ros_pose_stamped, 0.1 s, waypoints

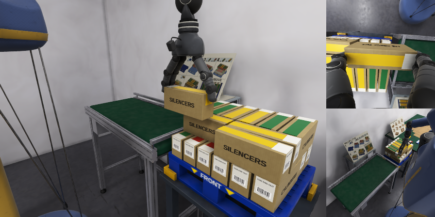R 211 -716 252, 0 0 -100, 43 90 0, 152, tips 0 -96 173, 15 96 174, -15 96 174. Base. Camera -343 -879 372, 87 39 -30, 41 -91 -2
pose: {position: {x: 0.2114, y: -0.7155, z: 0.2516}, orientation: {x: 0.223, y: 0.975, z: 0.002, w: 0.001}}
gripper: {position: 0.1523}
thumb: {thumb_x: 0.0000, thumb_y: -0.0962, thumb_z: 0.1733}
index: {index_x: 0.0152, index_y: 0.0960, index_z: 0.1744}
middle: {middle_x: -0.0152, middle_y: 0.0960, middle_z: 0.1741}
base: {forward: 0.0000, left: 0.0000, turn_left: 0.000}

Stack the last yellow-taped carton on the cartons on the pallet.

pose: {position: {x: 0.2110, y: -0.7176, z: 0.2476}, orientation: {x: 0.218, y: 0.976, z: 0.000, w: 0.002}}
thumb: {thumb_x: 0.0000, thumb_y: -0.0672, thumb_z: 0.1825}
index: {index_x: 0.0152, index_y: 0.0692, index_z: 0.1832}
middle: {middle_x: -0.0152, middle_y: 0.0741, middle_z: 0.1818}
base: {forward: -0.0001, left: -0.0001, turn_left: 0.000}
